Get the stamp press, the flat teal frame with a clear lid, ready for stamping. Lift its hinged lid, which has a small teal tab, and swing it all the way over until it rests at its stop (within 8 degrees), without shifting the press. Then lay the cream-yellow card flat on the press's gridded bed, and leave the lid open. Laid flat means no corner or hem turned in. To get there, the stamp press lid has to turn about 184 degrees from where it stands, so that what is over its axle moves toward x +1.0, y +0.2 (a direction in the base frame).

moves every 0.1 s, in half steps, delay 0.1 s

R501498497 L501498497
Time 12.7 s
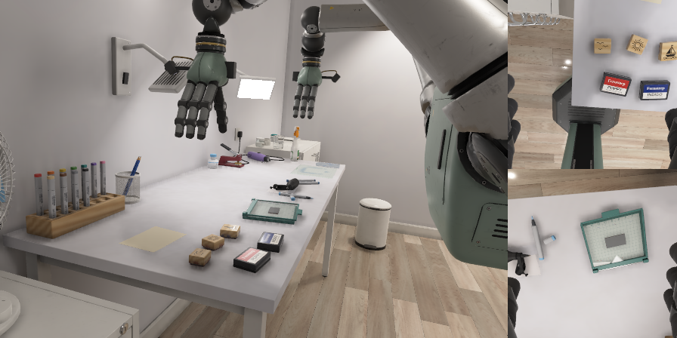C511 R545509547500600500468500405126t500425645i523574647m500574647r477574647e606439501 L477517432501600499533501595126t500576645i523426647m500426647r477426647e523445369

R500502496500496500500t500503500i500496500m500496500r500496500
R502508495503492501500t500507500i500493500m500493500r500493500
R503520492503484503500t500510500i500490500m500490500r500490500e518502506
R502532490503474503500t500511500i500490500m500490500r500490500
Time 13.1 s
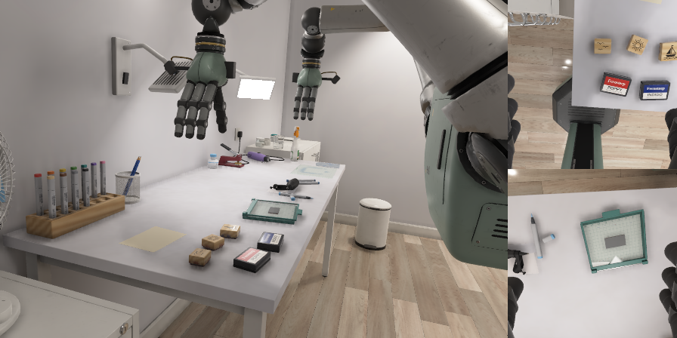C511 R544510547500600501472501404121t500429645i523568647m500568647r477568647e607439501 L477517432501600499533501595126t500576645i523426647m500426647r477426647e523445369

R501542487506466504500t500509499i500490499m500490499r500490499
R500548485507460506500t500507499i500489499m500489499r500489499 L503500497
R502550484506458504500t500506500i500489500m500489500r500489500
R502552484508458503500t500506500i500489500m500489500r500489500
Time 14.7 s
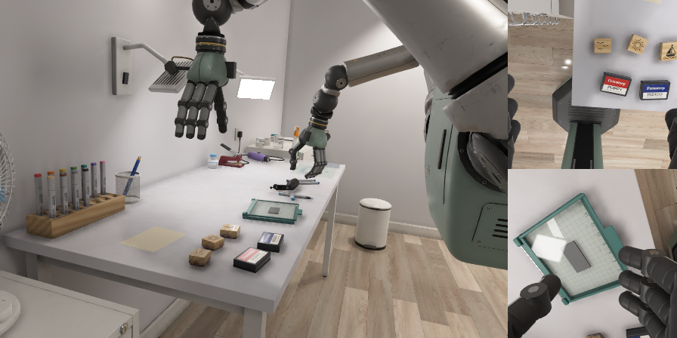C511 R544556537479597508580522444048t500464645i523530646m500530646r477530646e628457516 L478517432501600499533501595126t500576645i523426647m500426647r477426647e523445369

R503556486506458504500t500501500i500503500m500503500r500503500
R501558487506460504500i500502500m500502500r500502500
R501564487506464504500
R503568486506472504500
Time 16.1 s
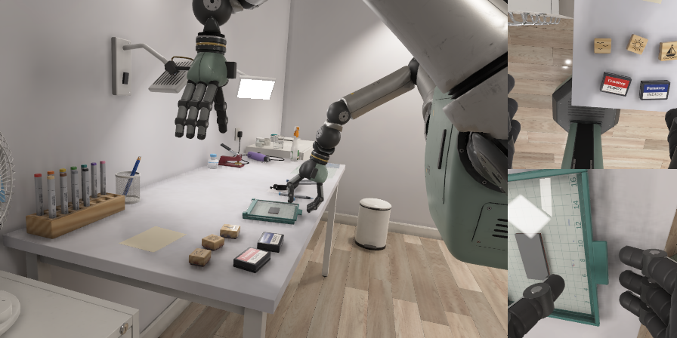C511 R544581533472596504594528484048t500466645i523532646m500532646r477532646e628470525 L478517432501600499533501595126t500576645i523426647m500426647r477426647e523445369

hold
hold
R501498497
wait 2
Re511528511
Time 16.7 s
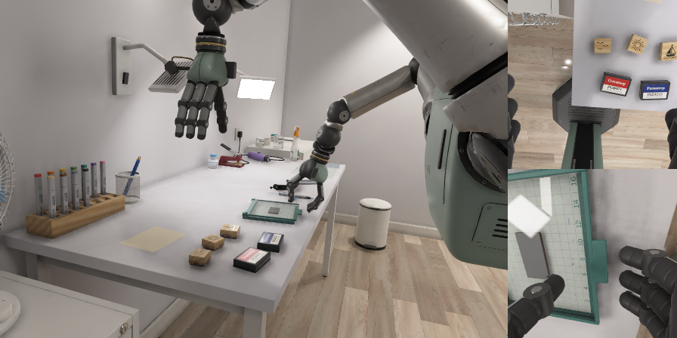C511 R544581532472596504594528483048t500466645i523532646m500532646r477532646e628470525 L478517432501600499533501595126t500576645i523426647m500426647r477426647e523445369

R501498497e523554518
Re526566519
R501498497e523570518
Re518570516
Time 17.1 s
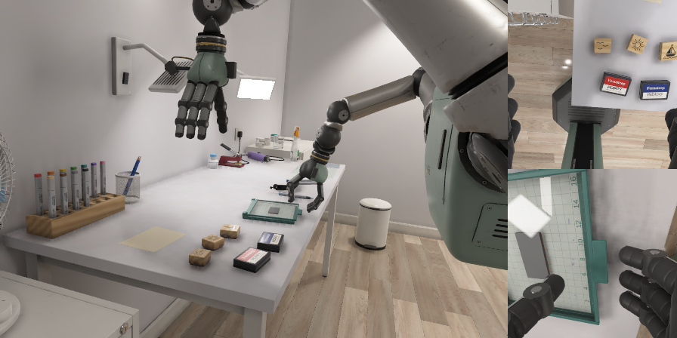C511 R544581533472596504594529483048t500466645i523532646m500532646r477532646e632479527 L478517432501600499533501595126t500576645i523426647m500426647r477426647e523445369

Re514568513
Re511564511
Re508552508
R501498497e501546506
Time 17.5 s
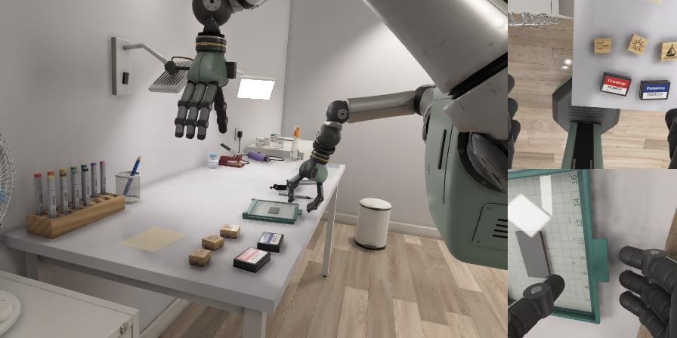C511 R544581533472596505594529483048t500466645i523532646m500532646r477532646e636493530 L478517432501600499533501595126t500576645i523426647m500426647r477426647e523445369

Re498542505
Re500536504
R501498497
Re497520503
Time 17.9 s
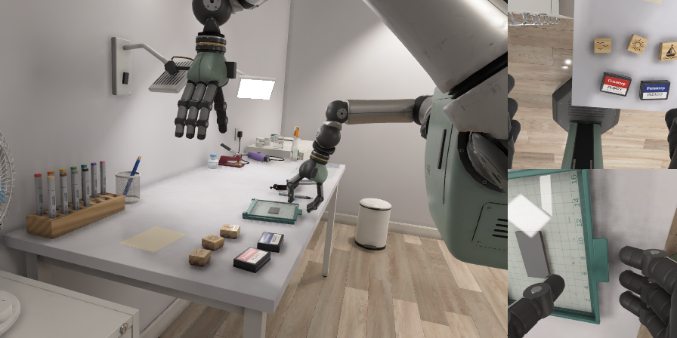C511 R544581533472596505594529483048t500466645i523532646m500532646r477532646e637500531 L478517432501600499533501595126t500576645i523426647m500426647r477426647e523445369

hold
hold
Re497514503
R501498497
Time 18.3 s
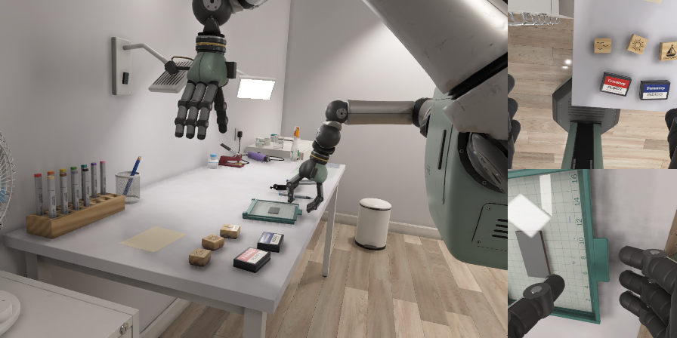C511 R544581532472596505594528483048t500466645i523532646m500532646r477532646e637502531 L478517432501600499533501595126t500576645i523426647m500426647r477426647e523445369

hold
Re496512502 Le501500506
R501498497500498500500
hold
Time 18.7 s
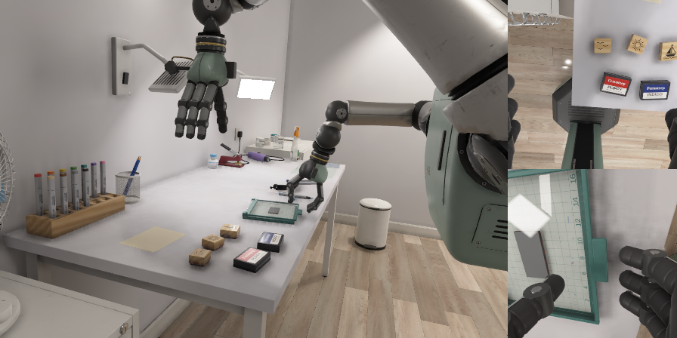C511 R544581532472596505594529483048t500466645i523532646m500532646r477532646e637504531 L478517432501600499533501595126t500576645i523426647m500426647r477426647e523445369

hold
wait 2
R499498498
R498502501
R498506501
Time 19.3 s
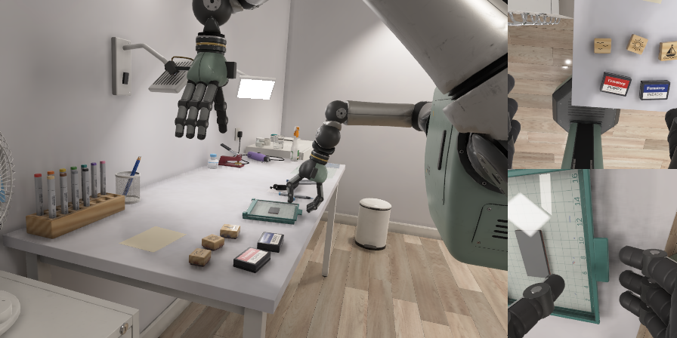C511 R544581532472596504595528484048t500466645i523532646m500532646r477532646e637505531 L478517432501600499533501595126t500576645i523426647m500426647r477426647e523445369

R496508502
R497508503
R497508503
R497508503
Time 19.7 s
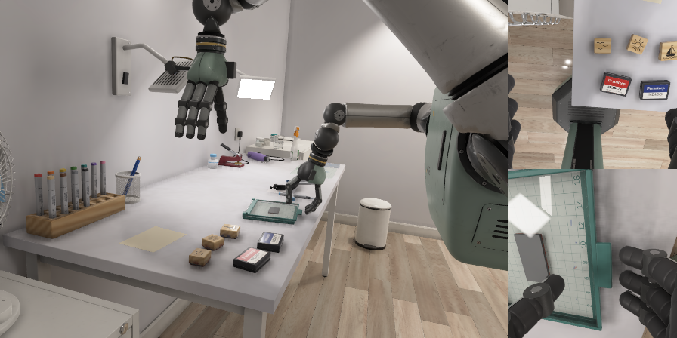C511 R543583533472596504595528484048t500466645i523532646m500532646r477532646e636506531 L478517432501600499533501595126t500576645i523426647m500426647r477426647e523445369

R498508501
R498508501
R500506500
R499506498
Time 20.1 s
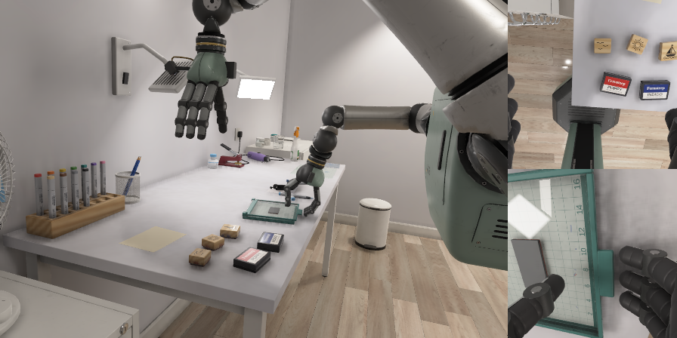C511 R542585534472596504595528484048t500466645i523532646m500532646r477532646e635507532 L478517432501600499533501595126t500576645i523426647m500426647r477426647e523445369

R501506497
R501504497
R502504499
R501506497
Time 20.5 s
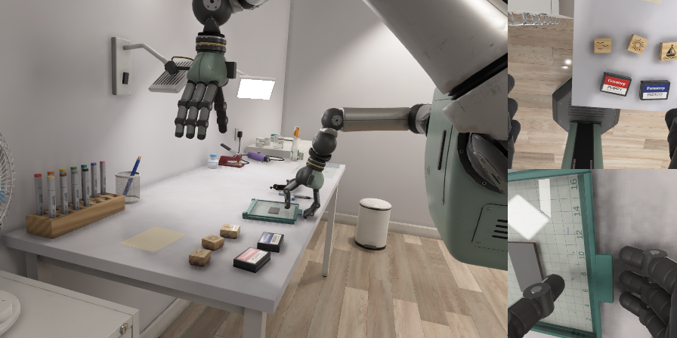C511 R542587534472596504595528484048t500466645i523532646m500532646r477532646e635507532 L478517432501600499533501595126t500576645i523426647m500426647r477426647e523445369

R501506497
R501498497
Rm500501501
Ri500501501
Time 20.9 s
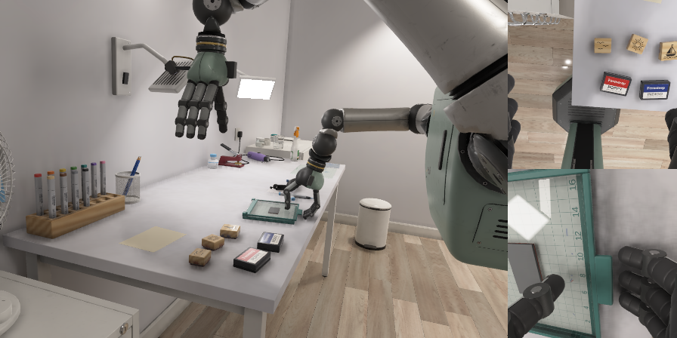C511 R542587534472596504595528484047t500466645i523531646m500531646r477531646e635507532 L478517432501600499533501595126t500576645i523426647m500426647r477426647e523445369

hold
hold
Ri500502500m500501500
R501498497501500502500t500503500i500497500m500497500r500497500
R501496497502500504500t500505500i500495500m500495500r500496500
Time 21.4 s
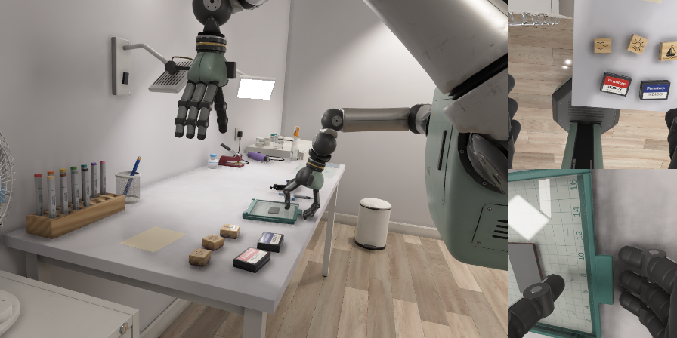C511 R542587534472596504595528484048t500466645i523531647m500531647r477531646e635507532 L478517432501600499533501595126t500576645i523426647m500426647r477426647e523445369

R501496497502500506500r500496500
R503496497501500508500t500505500i500495500m500495500r500495500
R504498498501500508500t500505500i500496500m500496500r500496500
R502496499501500508500t500505500r500496500
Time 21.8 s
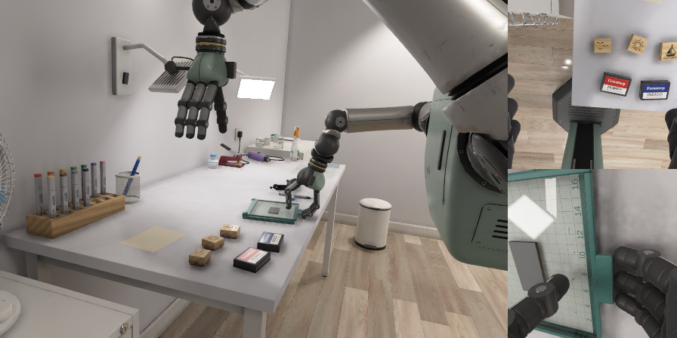C511 R543587534468595506593533484038t500471645i523526647m500526647r477527646e637505531 L478517432501600499533501595126t500576645i523426647m500426647r477426647e523445369

R502496499501502508500t500501500i500500499m500500499r500501500
R501496497501500506500t500499500
R501494497502500506500
R499492498t500501500i500498500m500498500r500499500
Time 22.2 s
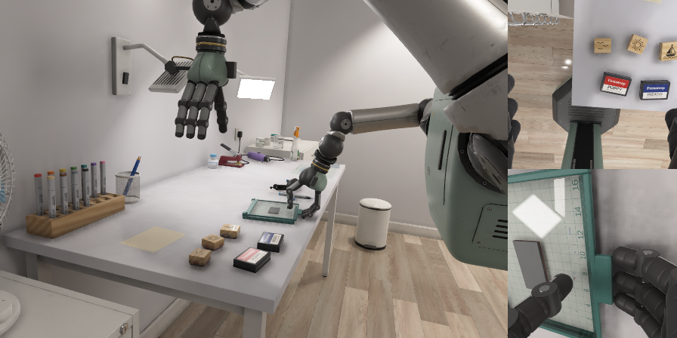C511 R543587534463593506591537484036t500473645i523526646m500526646r477527646e641502530 L478517432501600499533501595126t500576645i523426647m500426647r477426647e523445369

R499486498t500501500m500497500r500498500
R497476499
R497466499i500497500
R493456499
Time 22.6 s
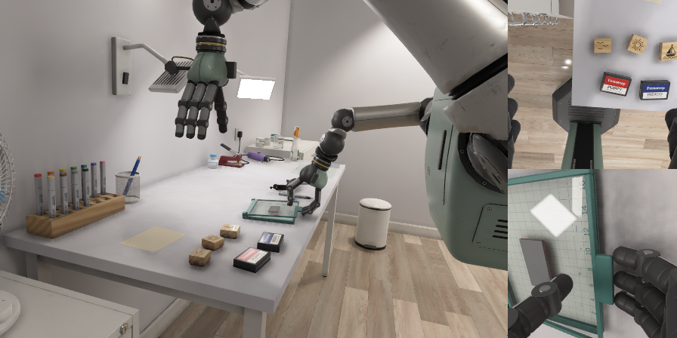C511 R542583534462592507591538484035t500473645i523526647m500526647r477526647e642501529 L478517432501600499533501595126t500576645i523426647m500426647r477426647e523445369

R489450500
R487446499
R487454499
R491474499
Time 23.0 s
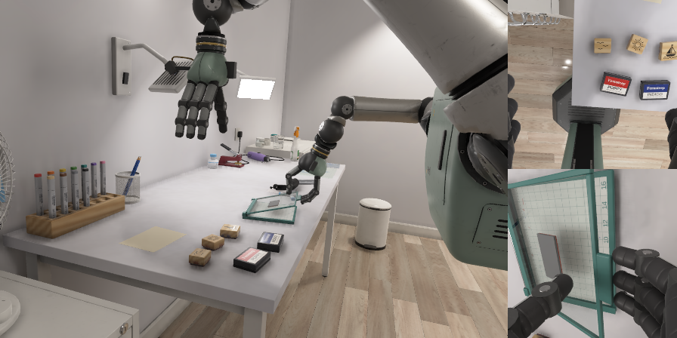C511 R540573535462592507591538484034t500473645i523526647m500526646r477526647e641501529 L478517432501600499533501595126t500576645i523426647m500426647r477426647e523445369

hold
Rm500498500
hold
Rr500499500
Rt500501500
Re497512503
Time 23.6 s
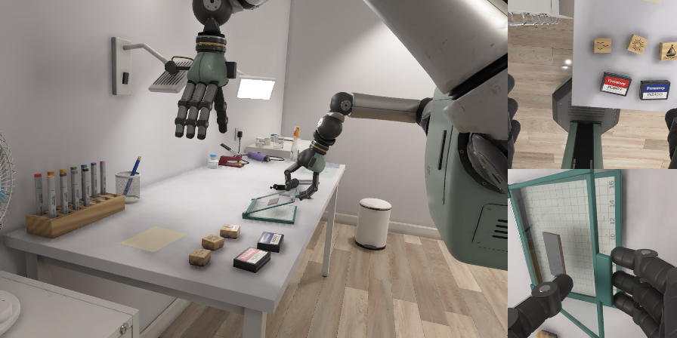C511 R540572535462592507591538484033t500473645i523525647m500524647r477525647e640502530 L478517432501600499533501595126t500576645i523426647m500426647r477426647e523445369

Ri500498500
Rr500499500e495514504
Rm500498500
Ri500499500m500499500r500499500
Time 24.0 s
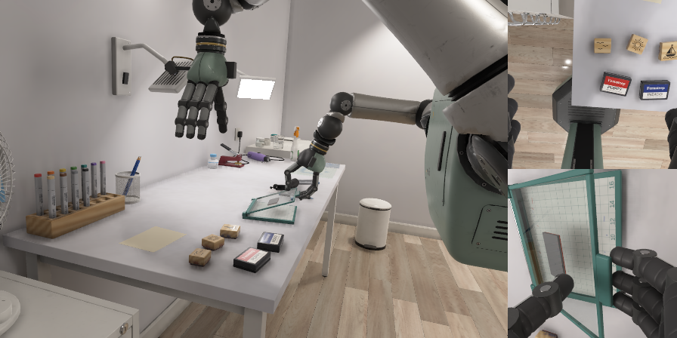C511 R540572535462592507591538484032t500474645i523524647m500524647r477525647e640504530 L478517432501600499533501595126t500576645i523426647m500426647r477426647e523445369

Re496512502 Le501500506
hold
hold
R501498497e494510502 Le501502506
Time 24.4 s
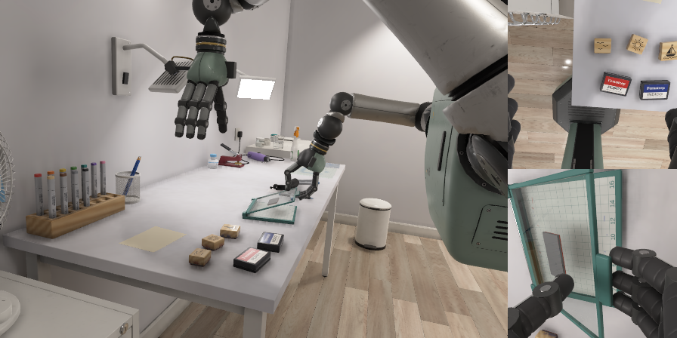C511 R540571535462592507591539484032t500474645i523524647m500524647r477524647e640506530 L478517432501600499533501595126t500576645i523426647m500426647r477426647e523445369

Re493510503
hold
hold
Re496510502 Le501500506
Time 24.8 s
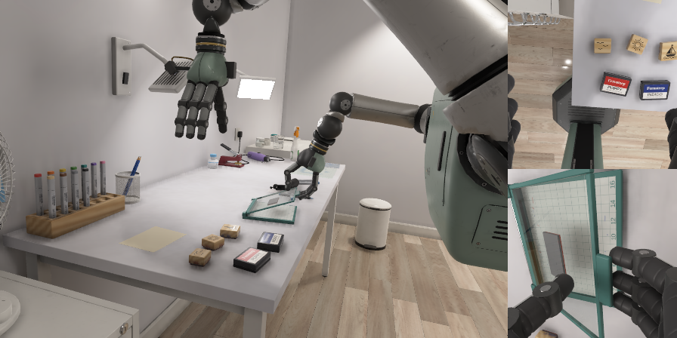C511 R540572535462592507591538484032t500474645i523524647m500524647r477524647e639507530 L478517432501600499533501595126t500576645i523426647m500426647r477426647e523445369

hold
hold
hold
Re496510502 Le501502506
